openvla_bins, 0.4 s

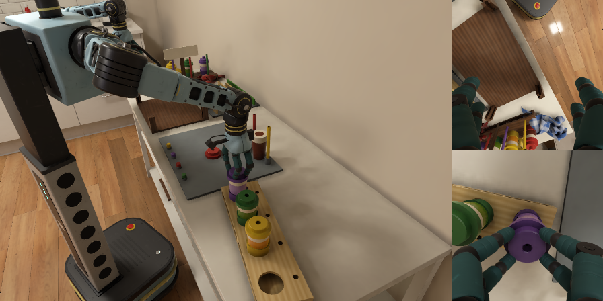R 34 56 930, 4 83 55, -42 -49 77, 28, tips 19 -23 130, 19 22 130, -19 23 130, -19 -23 130. L -448 -417 1407, 5 81 59, -100 -1 9, 112, tips 19 66 131, 19 -66 131, -19 -66 131, -19 66 131. Base. Camera 707, -5 -83 -55

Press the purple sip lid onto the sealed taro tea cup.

129 135 133 128 128 128 31 128 123 129 127 137 132 127 137 133 127 119 132 128 128 128 128 128 128 255 128 128 128 128 128 128 128 128 128 128 128 128 128 128 128
